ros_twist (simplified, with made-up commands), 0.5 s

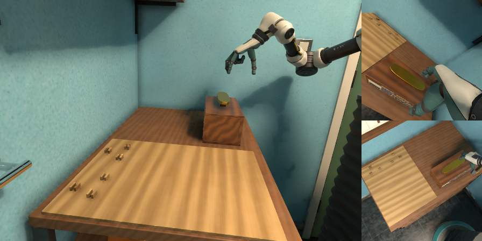R 451 -419 270, 0 2 -100, 95 -31 -1, 90, tips 15 -6 124, 24 99 126, 6 99 126, -10 40 66, -21 39 59. Base. Camera 953 549 395, -23 -92 -32, -97 23 5

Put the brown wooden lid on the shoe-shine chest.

finished: true
